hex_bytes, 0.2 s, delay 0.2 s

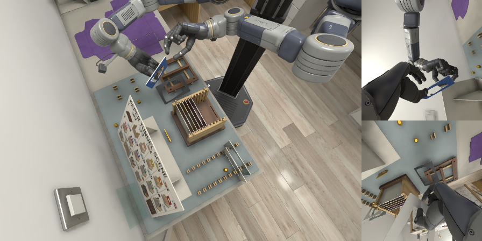R -92 575 376, 82 29 -48, -6 90 44, 12, tips 18 27 107, 18 64 108, 6 45 64, -10 42 58, -22 41 52. L -37 483 422, -58 33 -74, 81 30 -50, 18, tips 15 -30 124, 24 -63 125, 6 -63 125, -10 -40 66, -21 -39 59. Base. Camera 813, -1 94 33, 100 1 0

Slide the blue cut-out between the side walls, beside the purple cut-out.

800800800800800800FFF8008008008008008008008008008008008008008008007FD80C8D980F808809CEA800800800800800800800800800800800800800800800800800800
